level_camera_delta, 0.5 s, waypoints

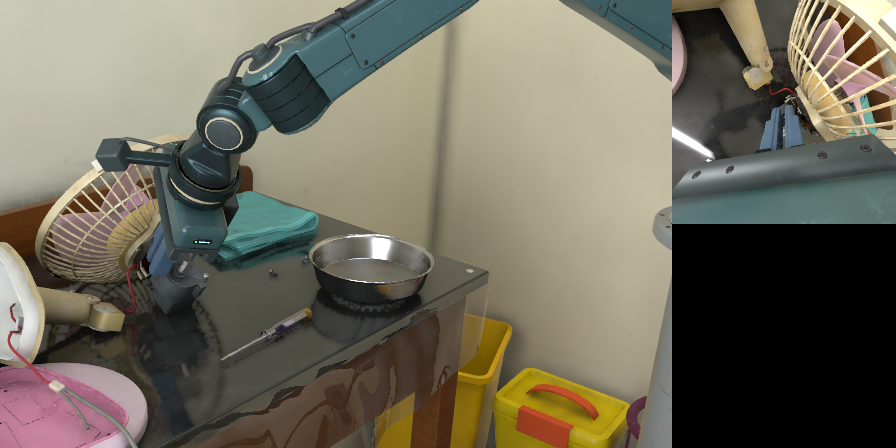R -171 350 812, -40 82 41, -28 -54 79, 6. Camera 426, 1 35 94, 100 -4 0

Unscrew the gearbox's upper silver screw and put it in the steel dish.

R502502498525449474494
